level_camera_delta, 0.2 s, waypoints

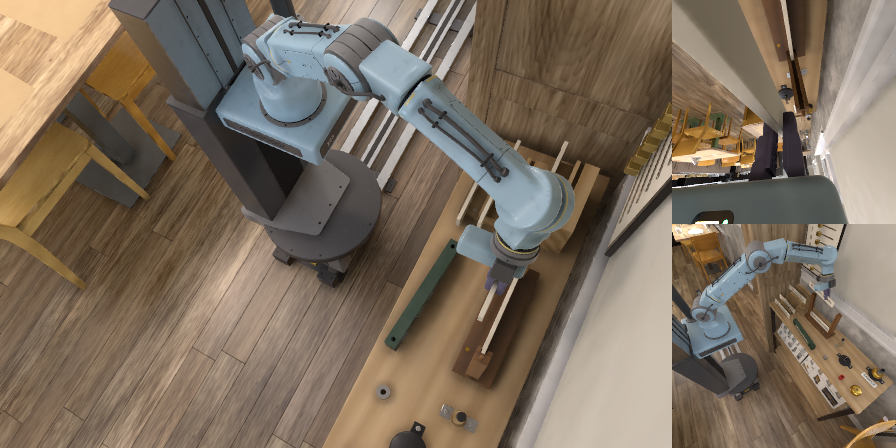R 129 890 248, -18 92 -35, 88 -1 -48, 7. Base. Camera 2021, -14 91 38, 99 15 0

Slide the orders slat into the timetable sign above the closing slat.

R488491475501500500493 B500500500
